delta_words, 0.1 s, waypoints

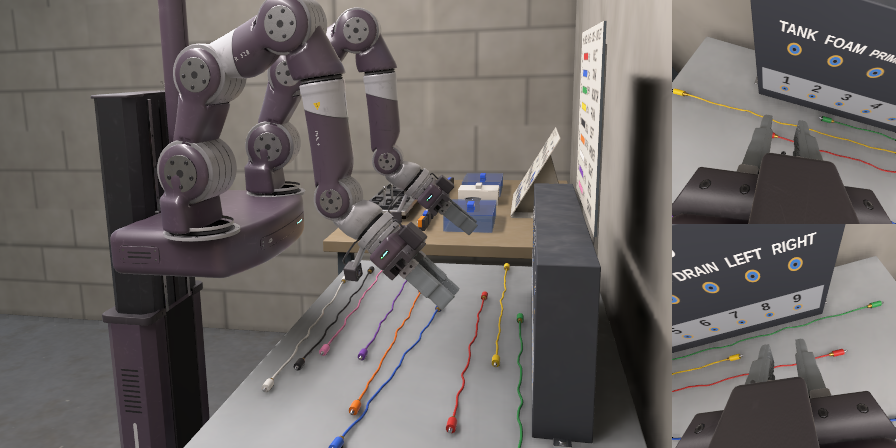R 156 344 1047, 71 65 -26, -34 0 -94, 29. L 274 338 1497, 76 64 -11, -14 0 -99, 29. Base. Camera 510, -1 21 98, 100 3 0

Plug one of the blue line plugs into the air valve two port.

R left 20 down 10 near 10 cw 8 L left 5 down 10 near 5 ccw 7 B500500500
